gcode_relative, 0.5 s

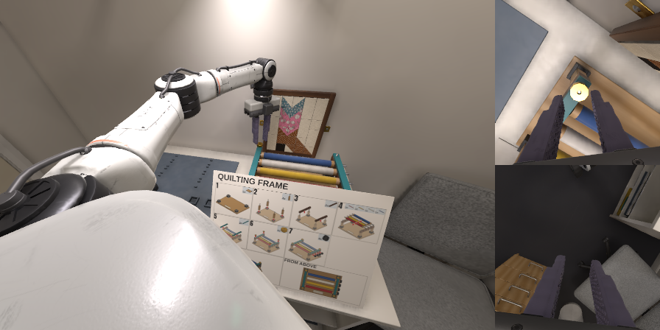R 320 -361 323, 0 0 -100, 61 79 0, 34. L 565 482 187, 0 0 -100, 98 -19 0, 37. Base. Head 49 40. Camera 126 64 552, 50 58 -64, 75 -66 0

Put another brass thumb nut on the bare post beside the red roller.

T2 G91 G1 X-38.2 Y-32.1 Z9.5
